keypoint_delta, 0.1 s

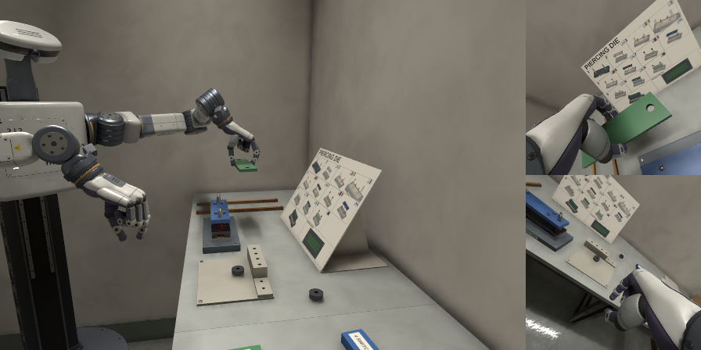R -276 270 640, 4 100 1, 99 -4 14, 8, tips 15 30 124, 15 63 125, 7 43 74, -10 40 66, -22 39 59. L -66 195 1085, -1 100 0, -97 -1 -24, 50, tips 15 -13 124, 24 -78 125, 7 -78 125, -10 -43 56, -22 -42 51. Base. Camera 1209, 0 22 98, 100 0 0

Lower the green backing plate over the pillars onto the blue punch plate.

R499500500505499500496500499t500500500i500500500m500500500r500500499l500500500 L458501452513499504486499495t503466492i499519497m499517496r500501500l500500500 B500500500
